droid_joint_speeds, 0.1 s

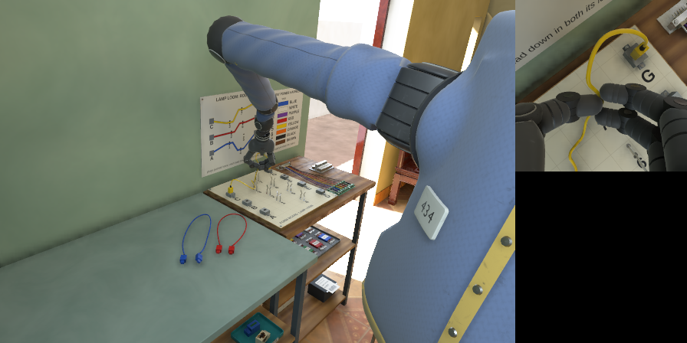R joints 106 52 117 77 35 1 -46, 238 -1179 72, -1 -41 -91, -100 0 0, 0, tips 0 -10 159, 15 8 161, -15 4 160. Torso joints 739. Base. Camera 399 287 684, -10 -91 -40, -100 9 5

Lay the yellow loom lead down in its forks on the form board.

[0.03, 0.26, 0.00, -0.45, 0.37, 0.54, 0.00, 1.00, 0.000, 0.000, 0.000, 0.000, 0.000, 0.000, 0.000, 0.000, 0.000, 0.000, 0.000, 0.000, 0.00]
